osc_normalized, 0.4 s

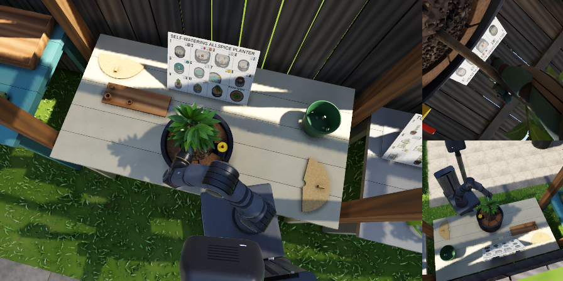R 387 135 284, 32 -94 -13, 95 31 9, 0, tips 54 80 67, 18 39 67, 4 37 67. Base. Camera 36 161 1395, 28 -4 -96, -14 -99 0

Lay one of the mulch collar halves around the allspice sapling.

[-0.084, 0.275, -0.030, 0.000, 0.000, 0.000, 1.00, 0.000, 0.000, 0.000, 0.001, 0.043, 0.013, 0.000, 0.073, 0.021, 0.000, 0.000, 0.000]
